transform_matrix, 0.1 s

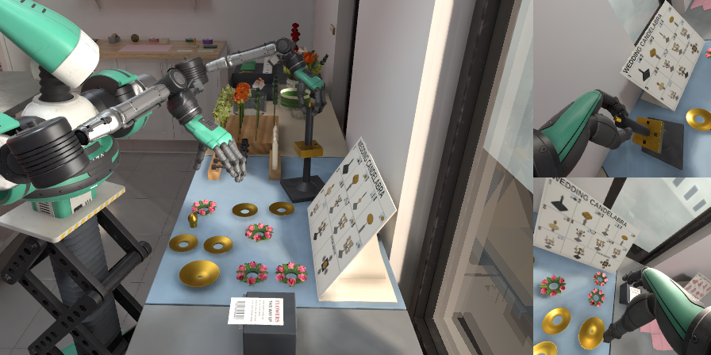R 428 49 293, 0 0 -100, 100 0 0, 96, tips 15 -12 123, 21 106 124, 4 106 125, -13 107 122, -28 104 102. L 526 532 298, 2 -1 -100, -97 24 -2, 18, tips 17 -31 124, 24 -65 125, 6 -63 125, -10 -42 56, -22 -42 51. Base. Camera 835 -761 743, -30 84 -46, 94 34 1
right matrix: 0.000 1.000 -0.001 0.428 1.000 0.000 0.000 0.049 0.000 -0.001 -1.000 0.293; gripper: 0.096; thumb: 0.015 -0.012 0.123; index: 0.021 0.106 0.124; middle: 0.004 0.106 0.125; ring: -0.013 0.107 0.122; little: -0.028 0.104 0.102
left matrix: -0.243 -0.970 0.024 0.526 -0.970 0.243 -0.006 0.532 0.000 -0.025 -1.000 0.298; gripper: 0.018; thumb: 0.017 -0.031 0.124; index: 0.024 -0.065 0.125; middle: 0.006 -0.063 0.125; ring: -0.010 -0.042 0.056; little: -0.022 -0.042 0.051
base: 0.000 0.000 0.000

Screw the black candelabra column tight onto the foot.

right matrix: 0.000 1.000 -0.001 0.427 1.000 0.000 0.000 0.049 0.000 -0.001 -1.000 0.293
left matrix: -0.625 -0.780 0.030 0.525 -0.781 0.624 -0.030 0.531 0.005 -0.042 -0.999 0.300; gripper: 0.003; thumb: 0.015 -0.046 0.119; index: 0.023 -0.056 0.123; middle: 0.006 -0.055 0.122; ring: -0.011 -0.042 0.056; little: -0.021 -0.042 0.051
